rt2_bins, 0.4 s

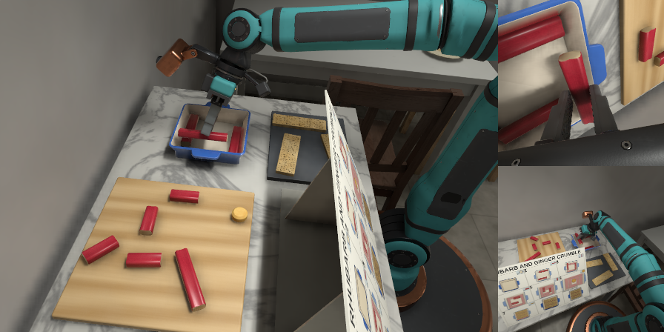R 619 31 78, 27 42 -87, -6 91 42, 23. Base. Camera 466 681 606, 5 -72 -69, -99 -15 7

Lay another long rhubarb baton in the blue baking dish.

0 128 128 107 128 127 126 216 128 128 128
